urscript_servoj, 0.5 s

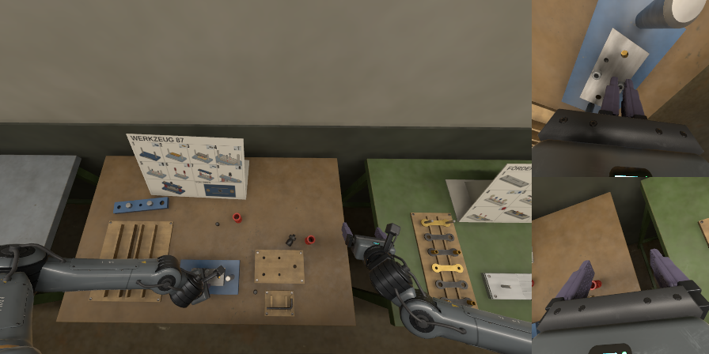R joints 9 73 -82 135 47 -58 -126, 311 -301 235, 62 -10 -78, -15 -99 0, 94. L joints 43 49 -118 113 -33 -49 -115, 148 219 60, 0 0 -100, -94 -35 0, 11. Torso joints 724. Base. Head 0 69. Camera 216 0 951, 36 0 -93, 0 -100 0
servoj([0.1494, 1.2682, -1.4306, 2.3484, 0.8125, -1.0140, -2.1909]) # right
rq_move(0) # right
servoj([0.7492, 0.8524, -2.0512, 1.9768, -0.5682, -0.8602, -2.0053]) # left
rq_move(225) # left
set_torso([0.724])
set_base([0.000, 0.000, 0.0000])
set_head([-0.0013, 1.2015])

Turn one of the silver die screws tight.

servoj([0.1493, 1.2697, -1.4304, 2.3492, 0.8112, -1.0138, -2.1895]) # right
servoj([0.9392, 0.7420, -2.3074, 1.9809, -0.5035, -0.8223, -2.8040]) # left
rq_move(255) # left
set_base([0.000, 0.000, -0.0003])
